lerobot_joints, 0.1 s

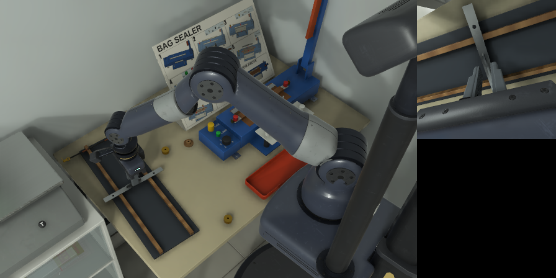R joints -30 62 66 0 52 -48, 540 276 52, 0 -1 -100, 98 -20 0, 18. Torso joints 532. Base. Camera -176 714 1185, 44 -47 -76, -73 -68 0
{"j1.pos": -29.9, "j2.pos": 61.7, "j3.pos": 66.2, "j4.pos": -0.3, "j5.pos": 52.2, "j6.pos": -48.2, "grip.pos": 16, "t1.pos": 532.1, "forward.pos": 0.0, "left.pos": 0.0, "turn_left.pos": 0.0}

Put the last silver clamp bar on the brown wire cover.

{"j1.pos": -29.9, "j2.pos": 63.1, "j3.pos": 65.9, "j4.pos": -0.3, "j5.pos": 50.9, "j6.pos": -48.2, "grip.pos": 16, "t1.pos": 532.2, "forward.pos": 0.0, "left.pos": 0.0, "turn_left.pos": 0.0}
